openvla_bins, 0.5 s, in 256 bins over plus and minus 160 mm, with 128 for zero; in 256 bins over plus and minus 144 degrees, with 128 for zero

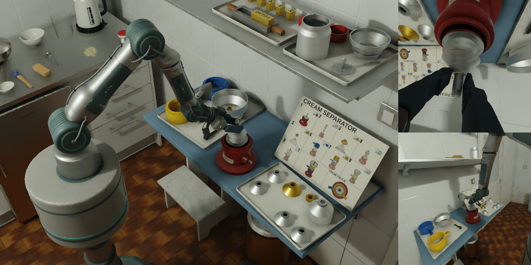R 157 -39 1890, 75 19 63, -34 -71 62, 28. Base. Camera 1449, -4 -74 -67

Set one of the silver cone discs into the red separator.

129 143 142 128 128 128 62 128 128 128
